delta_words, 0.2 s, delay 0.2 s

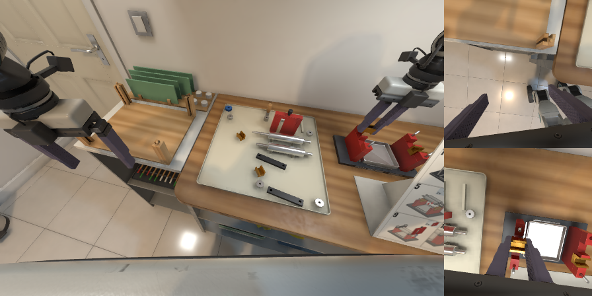R 494 377 369, 0 100 1, 97 0 -26, 29. L -295 321 201, 0 100 0, 100 0 2, 128. Base. Camera 490, 0 80 61, 100 0 0

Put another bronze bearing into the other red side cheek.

R down 5 near 1 tipaway 0 close 28 L right 0 B500500500
